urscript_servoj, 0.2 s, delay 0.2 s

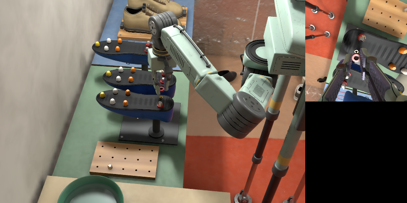R joints -78 109 62 125 -122 -100 15, 553 53 987, 0 0 -100, 94 35 0, 18. Torso joints 599. Base. Camera 467 1027 1869, 9 -71 -70, -99 -12 0
servoj([-1.3682, 1.9078, 1.0852, 2.1828, -2.1306, -1.7424, 0.2631])
rq_move(216)
set_torso([0.599])
set_base([0.000, 0.000, 0.0000])

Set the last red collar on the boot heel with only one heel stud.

servoj([-1.3709, 1.8689, 1.1336, 2.2292, -2.0764, -1.7110, 0.2498])
rq_move(224)
